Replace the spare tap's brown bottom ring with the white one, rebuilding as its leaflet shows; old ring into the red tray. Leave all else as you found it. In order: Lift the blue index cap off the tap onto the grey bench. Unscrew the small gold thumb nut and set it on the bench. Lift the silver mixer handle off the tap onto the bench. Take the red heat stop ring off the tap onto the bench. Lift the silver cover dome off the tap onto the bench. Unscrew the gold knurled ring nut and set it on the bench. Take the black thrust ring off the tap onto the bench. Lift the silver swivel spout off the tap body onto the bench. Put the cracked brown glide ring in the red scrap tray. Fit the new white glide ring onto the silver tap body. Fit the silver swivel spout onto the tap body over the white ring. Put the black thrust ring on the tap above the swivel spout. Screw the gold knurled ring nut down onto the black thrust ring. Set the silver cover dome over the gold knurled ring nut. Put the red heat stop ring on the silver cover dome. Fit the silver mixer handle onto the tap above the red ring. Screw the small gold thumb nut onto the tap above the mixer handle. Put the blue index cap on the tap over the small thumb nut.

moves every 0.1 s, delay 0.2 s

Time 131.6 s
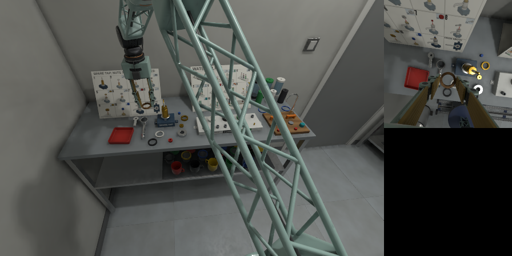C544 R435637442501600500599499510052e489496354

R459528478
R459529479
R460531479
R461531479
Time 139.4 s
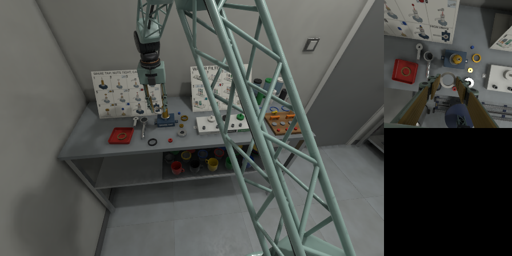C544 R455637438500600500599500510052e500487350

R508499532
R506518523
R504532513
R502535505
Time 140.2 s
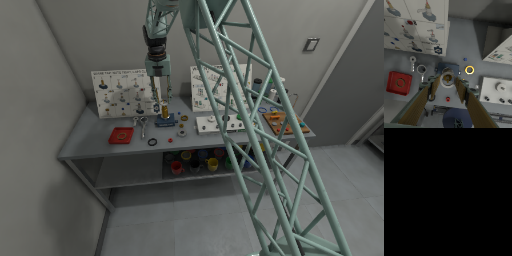C544 R460640455500600499599500510052e501498361

hold
hold
R500505500
R500510500
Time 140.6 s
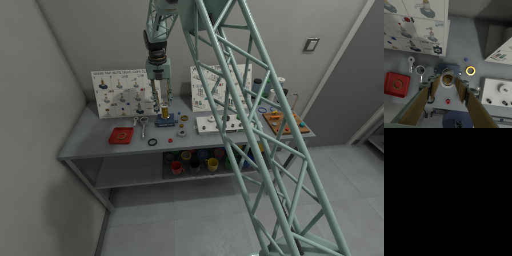C544 R460643455500600500599500510052e501499362

R500517500
R500521500
R500524500
R500524500
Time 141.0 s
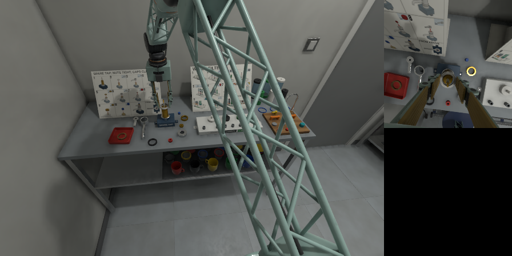C544 R460647455500600500599500510052e500501363

R500523500
R500522500
R500519500
R500514500
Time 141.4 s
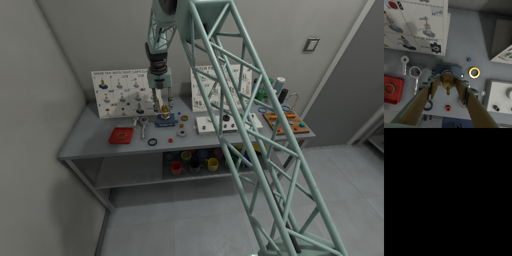C544 R459656455501600500599499510052e499505366

R500507500
hold
hold
hold
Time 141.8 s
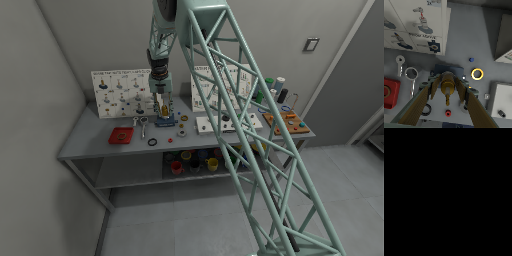C544 R459662455500600500599500510052e498508368

R500501500500500500512
hold
hold
hold
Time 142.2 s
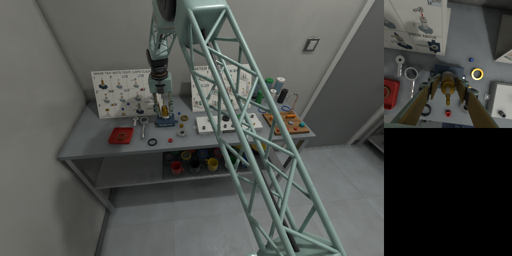C544 R459663455500600500599500510054e498508368

hold
hold
R500494500
R500483500
R500468500
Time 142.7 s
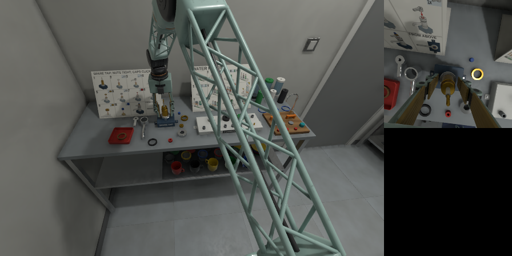C544 R459663455500600500599500510065e498508368

R500456500
R500449500500500500476
R500446500
R497449498
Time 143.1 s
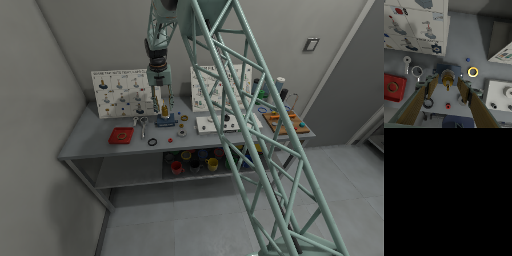C544 R459648455500600501599500510065e500502364

R491455496
R481469492500500500500
R471488486501500500500
R463509483
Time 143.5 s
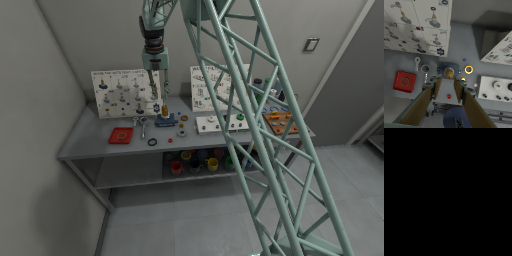C544 R457628454500600501599500510041e502493357

R460524482501499500500
R463534483502500500500
R467540484
R471544486502500501500
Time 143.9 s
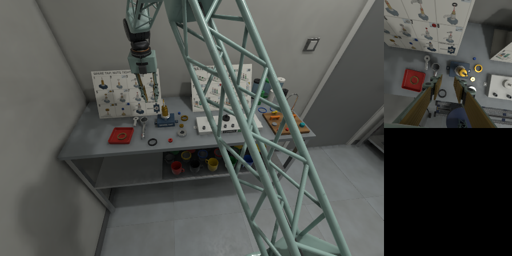C544 R442632447500600503599500511041e494493353

R475547489502499501500
R480547491503500501500
R485546493
R491539495502500502500
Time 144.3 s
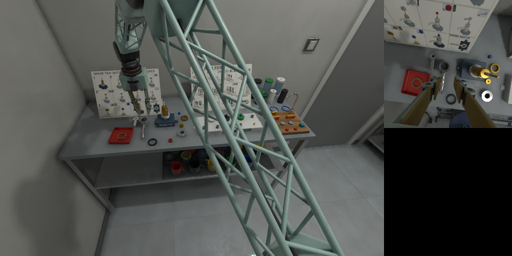C544 R430651442501600506599499511041e484500354

R496527499
R500515499
hold
R500501500
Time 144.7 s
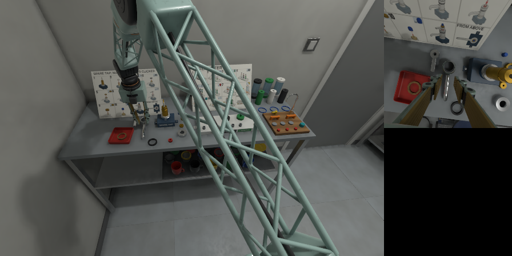C544 R427665440500600508599499511041e478507357

hold
hold
R500506501
R500512501
R500518501
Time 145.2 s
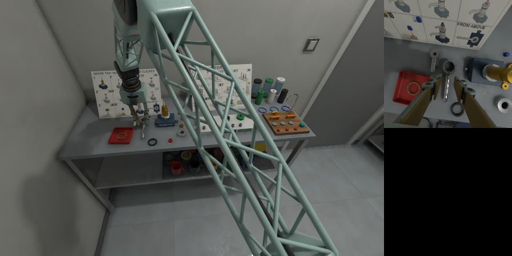C544 R427666440499600508599500511041e479507357

R500518500
R499515501
R499511500
R500505500
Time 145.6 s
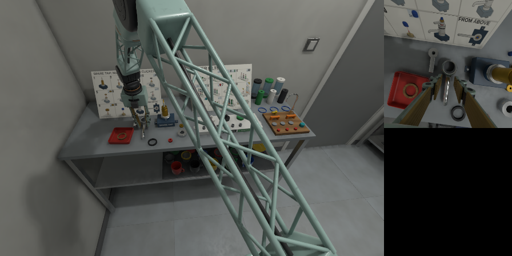C544 R427672440499600508599500511041e477511359

hold
hold
R500500500500500500460
R500501500
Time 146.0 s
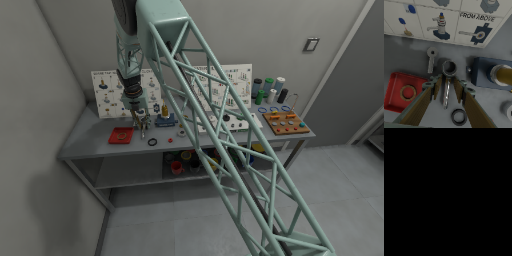C544 R427675440499600508599500511041e477513360

hold
hold
hold
hold
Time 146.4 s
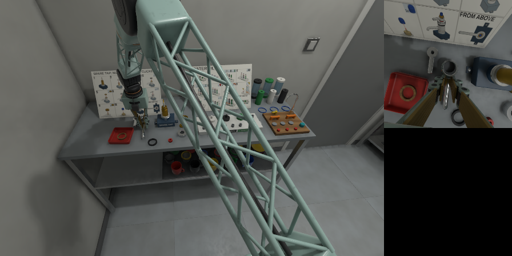C544 R427675440499600508599500511017e477513360

hold
hold
R500488500
R501476500
R504459500499500500500
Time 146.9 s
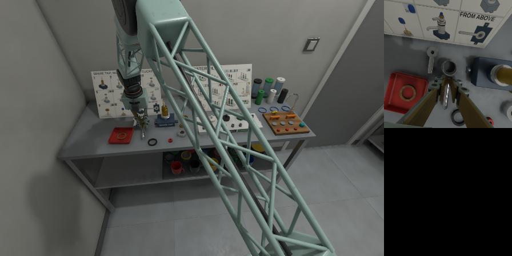C544 R427675440499600508599500511017e477513360

R508451501498500500500
R514447502497500499500
R519448503497500499500
R523451503497500499500
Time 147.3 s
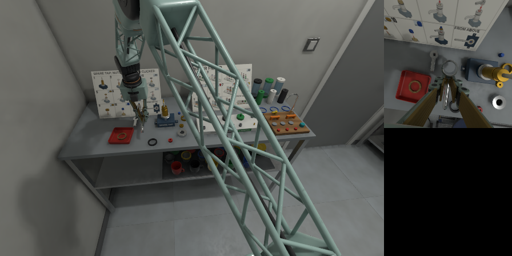C544 R429658440499600507599500511017e481504356

R527453503497500499500
R532455504
R535457505497500499500
R538462505497500499500
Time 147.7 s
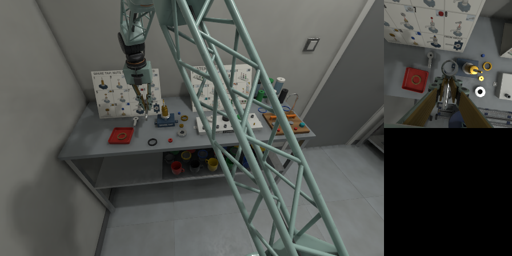C544 R439638442499600504599500511017e490494352

R539467505497500499500
R535478505498500499500
R527491504
R515512503
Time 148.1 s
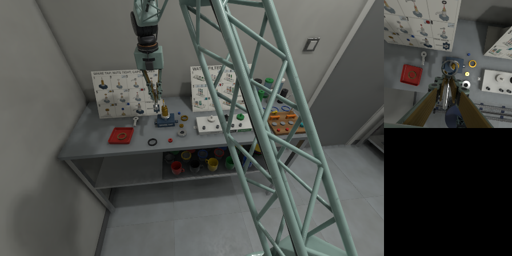C544 R455623444499600501599501511017e501485349

R505527500
R501536500500500499500
R500537500
R500529500
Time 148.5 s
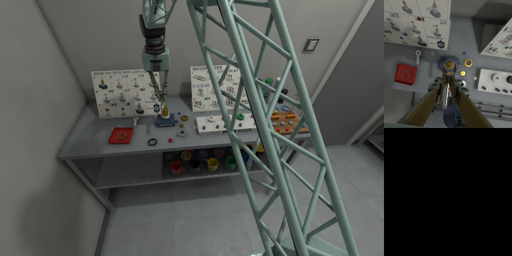C544 R461629444500600500599500511017e504486350

R500520499
R500509500
hold
hold
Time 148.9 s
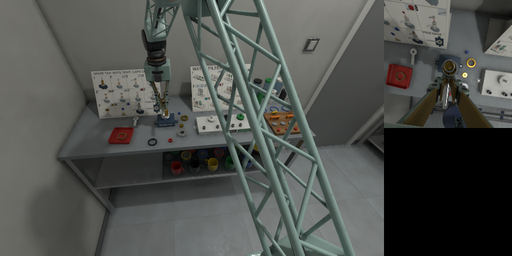C544 R461640444500600500599500511017e502491355

hold
R500505500
R500512500
R500520500
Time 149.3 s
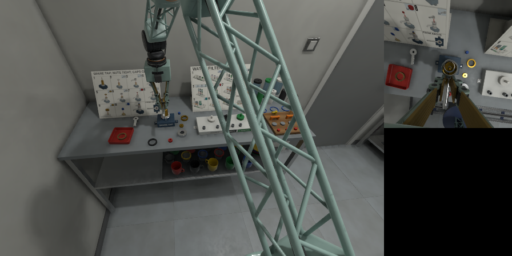C544 R461641445500600500599500511017e502491355

R500524499
R500527499
R500526500
R500521500
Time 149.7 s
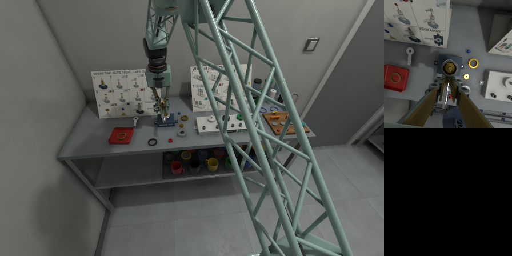C544 R460649444500600500599500511017e501494358

R500516500
R500509500
hold
hold
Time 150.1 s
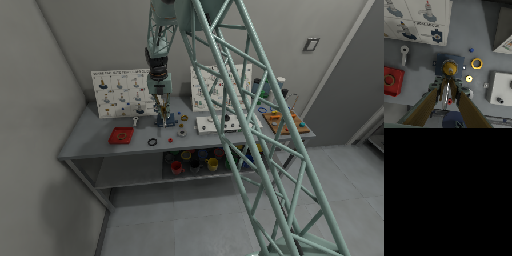C544 R461658444500600500599500511017e499499361

R500500500500500500512
hold
hold
hold
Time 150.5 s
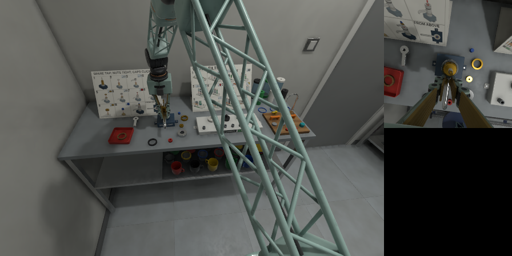C544 R460658444500600500599500511017e499499361

R500498500
R500489500
R500479500500500500540
R499471497500500500540
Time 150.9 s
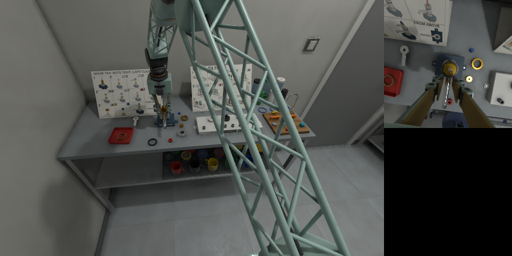C544 R461658444500600500599500511029e499499361

R496470492500500500534
R489475478
R482483465
R478496455
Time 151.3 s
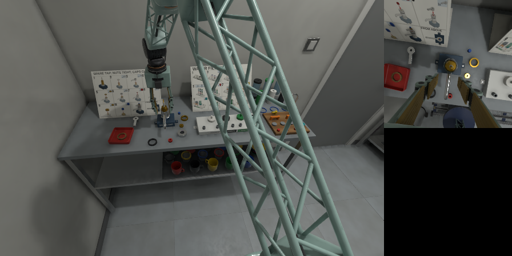C544 R459646442500600501599500511072e501493356

R478505454
R478517456
R480526459
R485537468
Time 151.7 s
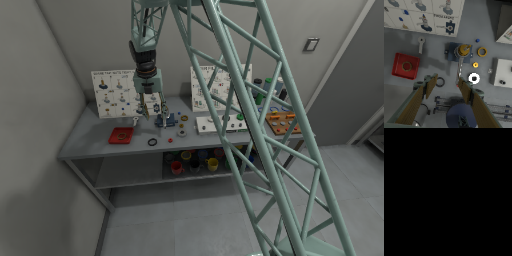C544 R450645424500600502599500510072e497485346

R489544477
R494547488
R497543495
R501532499
